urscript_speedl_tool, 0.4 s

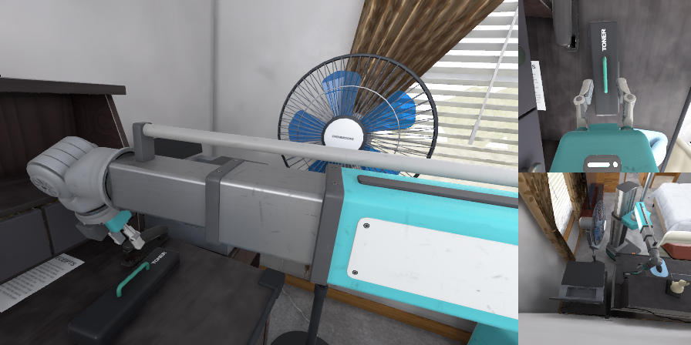R -237 295 406, 12 90 42, 96 -1 -26, 34. Camera 437, 2 31 95, 100 -7 0

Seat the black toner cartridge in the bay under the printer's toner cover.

speedl(in_tool([-0.020, 0.000, 0.040, 0.00, 0.00, 0.00]), a=5)
rq_move(132)
